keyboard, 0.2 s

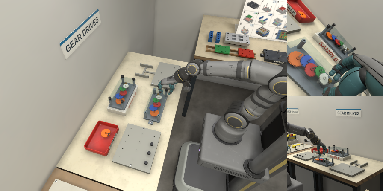R 106 694 627, -4 100 2, -95 -4 31, 25, tips 12 20 105, 21 58 105, 5 58 105. Base. Camera 791, -1 75 66, 100 1 0

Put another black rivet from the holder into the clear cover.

> a12 f1 s42 x1
